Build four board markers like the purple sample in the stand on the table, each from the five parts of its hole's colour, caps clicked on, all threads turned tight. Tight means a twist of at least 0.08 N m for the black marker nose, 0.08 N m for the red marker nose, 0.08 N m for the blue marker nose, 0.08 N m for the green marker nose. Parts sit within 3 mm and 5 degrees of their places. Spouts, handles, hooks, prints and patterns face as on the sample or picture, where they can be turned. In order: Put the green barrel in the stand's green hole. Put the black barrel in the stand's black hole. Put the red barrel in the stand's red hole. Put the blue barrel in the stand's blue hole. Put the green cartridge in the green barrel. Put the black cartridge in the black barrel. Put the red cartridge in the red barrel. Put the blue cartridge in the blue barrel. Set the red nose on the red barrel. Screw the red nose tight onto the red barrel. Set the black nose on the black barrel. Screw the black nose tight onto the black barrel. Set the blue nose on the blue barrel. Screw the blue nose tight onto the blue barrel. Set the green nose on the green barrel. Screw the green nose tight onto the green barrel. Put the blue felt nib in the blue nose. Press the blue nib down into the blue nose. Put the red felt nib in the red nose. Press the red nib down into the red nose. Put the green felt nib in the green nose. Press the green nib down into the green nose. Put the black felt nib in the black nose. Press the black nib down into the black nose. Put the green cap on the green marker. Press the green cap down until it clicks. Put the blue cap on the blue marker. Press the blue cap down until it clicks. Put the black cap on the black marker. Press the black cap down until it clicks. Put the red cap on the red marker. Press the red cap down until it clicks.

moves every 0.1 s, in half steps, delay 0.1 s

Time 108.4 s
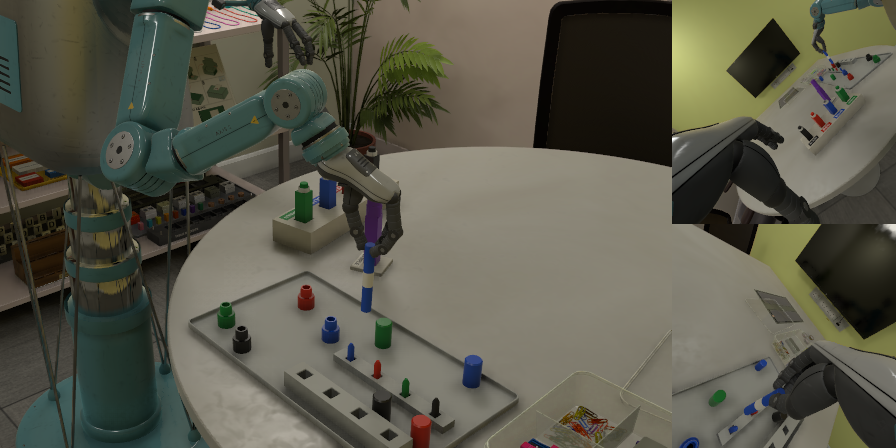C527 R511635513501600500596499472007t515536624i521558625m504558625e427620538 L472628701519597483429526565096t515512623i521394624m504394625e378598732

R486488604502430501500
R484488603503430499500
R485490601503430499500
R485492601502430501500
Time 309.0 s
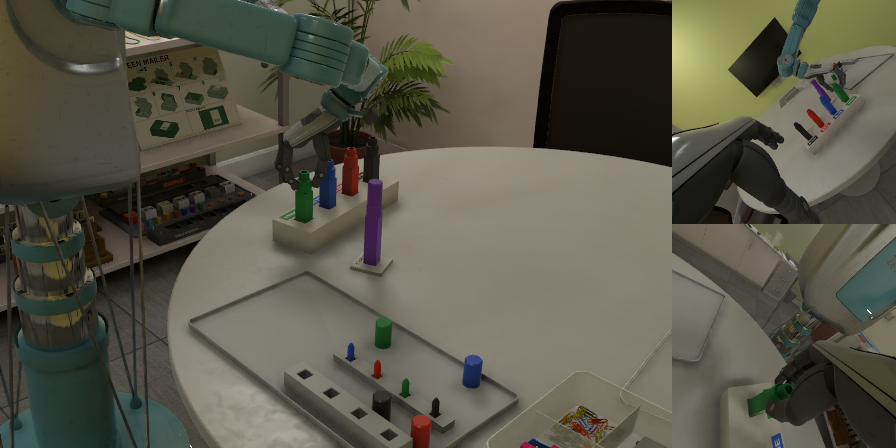C527 R486656604500600499400500500022t515528624i521564625m504565626e492581546 L470628701519597482428526564096t515512623i521394624m504394625e379590704

R500500500501600498500t503525492i499487495m500492497
R500500500501602498500t502523492m500492497
R500500500503600499500i499486495
R500500500503596499500e483476429
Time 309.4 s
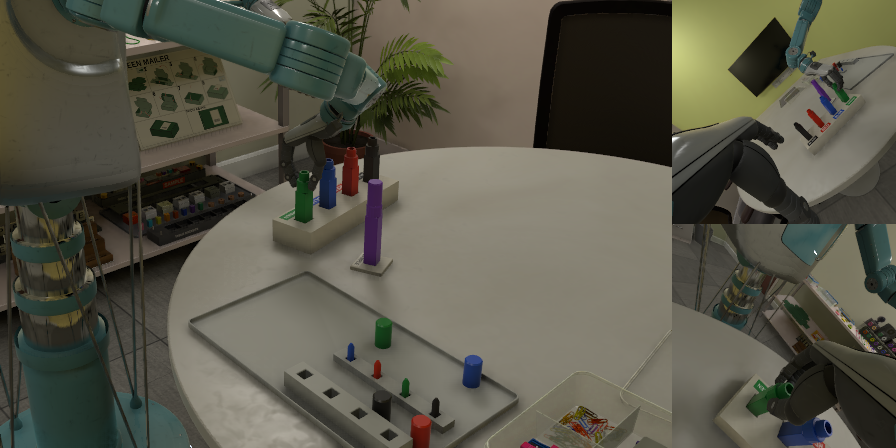C527 R486656604501600499432501574019t515530624i521564625m504565625e489579528 L470628701519597482428526564096t515512623i521394624m504394625e379591704

R500500500500592500500t502520493i500487496
R500500500500582500500
R500500500500572500500
R497500501502566501500t502519494i499488496e484508469
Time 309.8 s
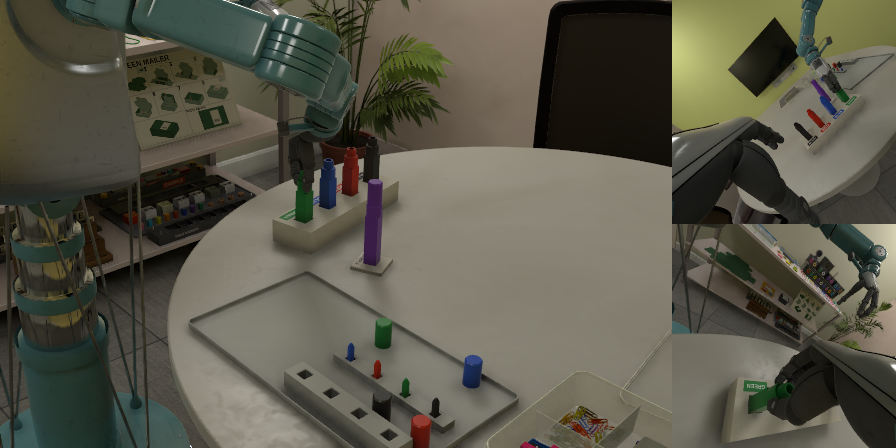C527 R486656604500600499478501598019t515530624i522564625m504565625e486575518 L470628701519597482428526564096t515512623i521394624m504394625e379591704

R497500501502566501500e477530469
R500500500500568500500t501515495i499490497m500493497
R502500501499566497500t501513496i499492498m500494498e482534487
R502500501501560498500t501515495i499491497
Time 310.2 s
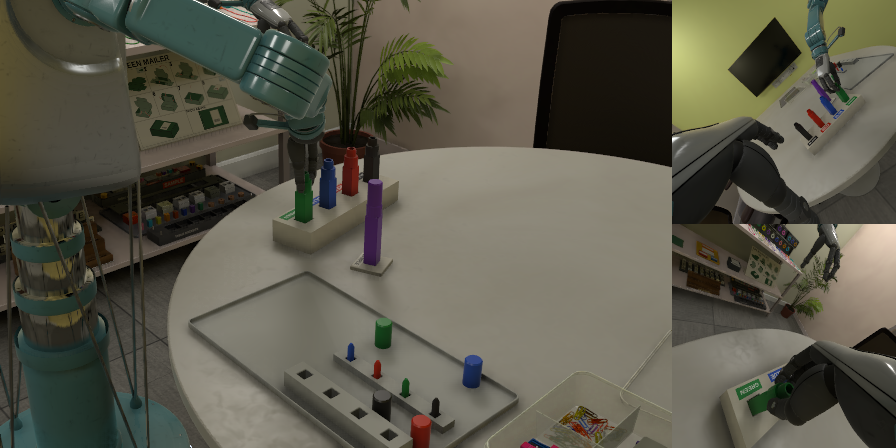C527 R485656604500600499525501597020t515530624i522564625m504564625e482581513 L470628701519597482428526564096t515512623i521394624m504394625e379590704

R503500502501556498500t502518495i499489497m501493498
R503500502501554498500t502516495i499490497
R502500501501554498500t501513497i499492498m501494498
R500500500500554500500t501512497
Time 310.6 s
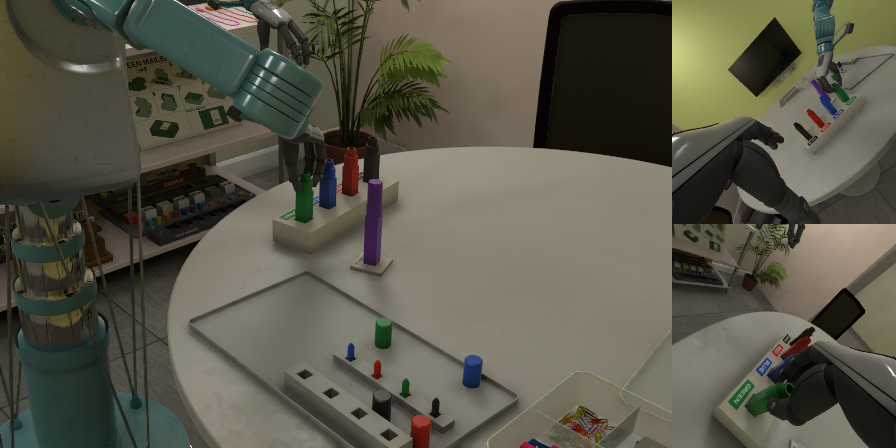C527 R486656604500600500561500579020t515530624i522564625m504565626e481587515 L470628701519597482428526564096t515512623i521394624m504394625e379590704

R500500500500554500500i499493498
R500500500500552500500t503514496i499493498
R503500499500546500500t504516495i499492497
R500500500500480500500m500493497
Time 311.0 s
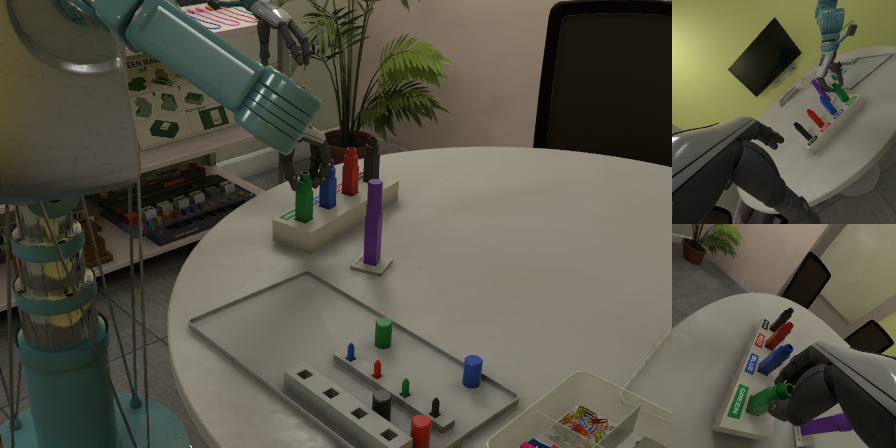C527 R485656604500600500586500551020t513529624i521564625m505565626e480595520 L470628701519597482428526564096t515512623i521394624m504394625e379590704

Rt506516496
hold
hold
Rt501515496
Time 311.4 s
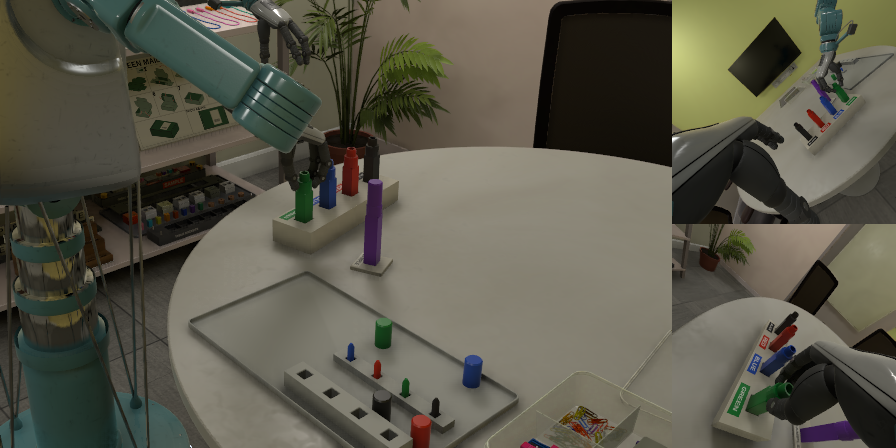C527 R485656604500600500576500565020t516530624i521564625m504564625e480592517 L470628701519597482428526564096t515512623i521394624m504394625e379590704

R500500500500506500500t501519494i499488497m500492497
R502500501500516500500t501513496i499492498m500494498
R502500501500522500500
R502500501500524500500t502515496i500491498
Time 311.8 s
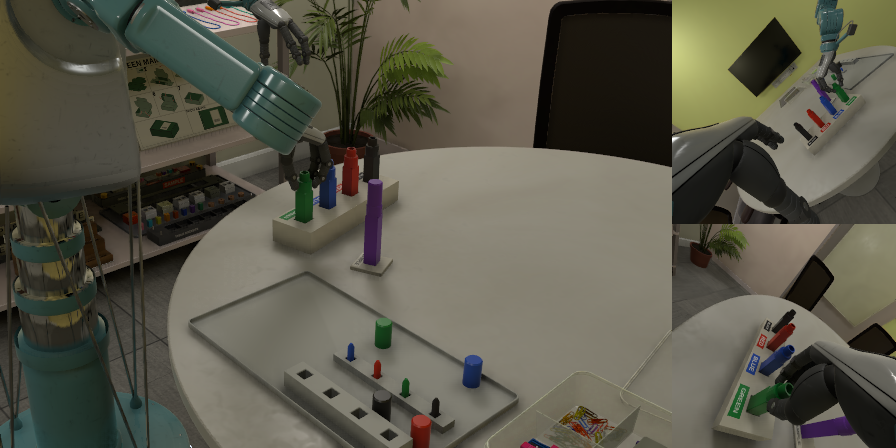C527 R485656604500600500582500557020t515529624i521564625m504565625e480594519 L470628701519597482428526564096t515512623i521394624m504394625e379590704

R500500500500518500500t503517495i500490497m500493497
R501500498t505519494i499490497
hold
Rt506518494i499491497
